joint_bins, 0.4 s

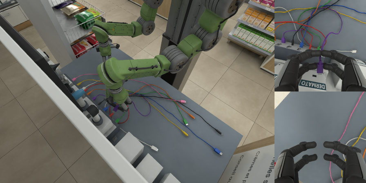R joints 9 -20 20 113 120 148 51, 350 -242 71, 0 0 -100, 50 86 0, 15, tips 19 -16 130, 18 16 130, -18 16 131, -18 -16 131. L joints -10 -1 59 58 113 156 52, 521 117 185, 0 0 -100, -33 95 0, 0, tips 19 8 130, 18 -4 130, -18 -14 129, -18 14 129. Torso joints 838. Base. Camera 667 404 821, -35 -38 -85, -75 67 1

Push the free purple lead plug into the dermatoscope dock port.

128 128 128 128 128 128 128 31 128 128 128 128 128 128 128 128 128 128 128 128 130 146 104 125 149 104 114 0 128 128 128 128 128 128 128 128 128 128 128 128 128 128 128 128
